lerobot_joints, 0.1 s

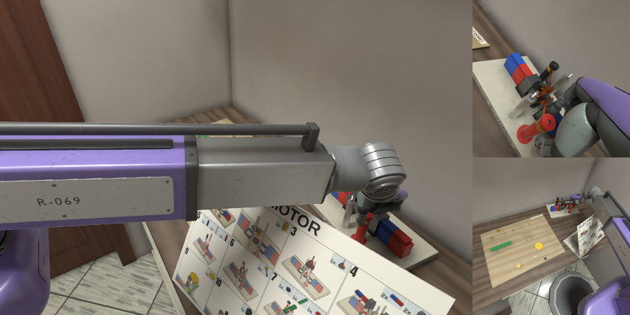R joints 21 83 166 26 -54 -46, 754 -183 112, 0 0 -100, 96 26 0, 20, tips 15 21 122, 14 77 123, 6 36 86, -9 31 77, -18 32 69. Torso joints 696. Base. Camera 282 -422 584, 41 72 -57, 86 -51 -3
{"j1.pos": 20.7, "j2.pos": 82.6, "j3.pos": 166.2, "j4.pos": 25.9, "j5.pos": -54.2, "j6.pos": -46.0, "grip.pos": 22, "thumb_x.pos": 15.2, "thumb_y.pos": 21.4, "thumb_z.pos": 121.5, "index_x.pos": 14.4, "index_y.pos": 77.2, "index_z.pos": 122.8, "middle_x.pos": 6.5, "middle_y.pos": 35.8, "middle_z.pos": 85.8, "ring_x.pos": -9.0, "ring_y.pos": 31.3, "ring_z.pos": 77.5, "little_x.pos": -18.0, "little_y.pos": 31.7, "little_z.pos": 69.1, "t1.pos": 695.8, "forward.pos": 0.0, "left.pos": 0.0, "turn_left.pos": 0.0}

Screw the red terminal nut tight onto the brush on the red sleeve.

{"j1.pos": 20.6, "j2.pos": 82.7, "j3.pos": 167.0, "j4.pos": 25.8, "j5.pos": -54.1, "j6.pos": -45.9, "grip.pos": 20, "thumb_x.pos": 15.3, "thumb_y.pos": 21.2, "thumb_z.pos": 121.6, "index_x.pos": 14.8, "index_y.pos": 73.7, "index_z.pos": 122.8, "middle_x.pos": 6.5, "middle_y.pos": 35.8, "middle_z.pos": 86.3, "ring_x.pos": -8.6, "ring_y.pos": 31.3, "ring_z.pos": 77.2, "little_x.pos": -17.7, "little_y.pos": 32.3, "little_z.pos": 69.8, "t1.pos": 695.8, "forward.pos": 0.0, "left.pos": 0.0, "turn_left.pos": 0.0}
